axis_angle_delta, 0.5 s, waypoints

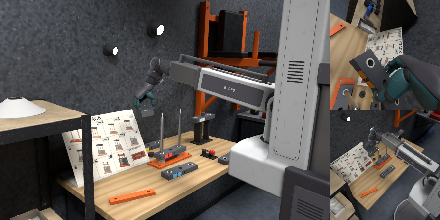R 705 143 299, 12 -29 -95, 40 89 -23, 49, tips 17 7 124, 24 73 123, 7 70 124, -8 29 64, -17 31 56. Base. Camera -400 883 586, 77 -60 -21, -61 -79 2

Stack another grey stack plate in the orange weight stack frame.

position: 0.2 -4.5 2.2; rotation: -0.03 0.00 -1.00 17.9; gripper: 3.3; thumb: -0.1 3.1 -0.7; index: -0.3 -2.2 -0.5; middle: -0.2 -2.0 -0.9; ring: 0.0 0.0 -0.1; little: 0.0 0.0 0.1
base: 0.0 0.0 0.0
